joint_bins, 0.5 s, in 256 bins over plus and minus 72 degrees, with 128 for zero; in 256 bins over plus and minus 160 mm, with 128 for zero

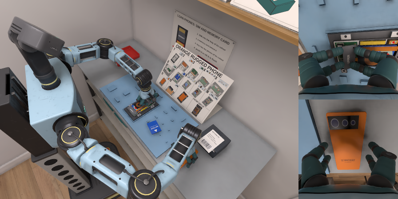R joints 89 65 -104 94 -92 75 -72, 484 -352 27, 0 0 -100, 21 -98 0, 94, tips 19 -55 131, 19 55 131, -19 55 131, -19 -55 131. L joints 79 20 -91 93 -107 84 -100, 473 21 35, 11 0 -99, -99 -11 -11, 19, tips 19 18 109, 19 -17 107, -19 -16 108, -19 11 105. Torso joints 647. Base. Camera 175 -588 900, 28 56 -78, 90 -44 1

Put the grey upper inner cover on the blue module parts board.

128 128 128 128 128 128 128 215 128 128 128 128 128 128 128 128 128 128 128 128 129 129 129 129 129 130 128 10 128 128 128 128 128 128 128 128 128 128 128 128 128 128 128 128
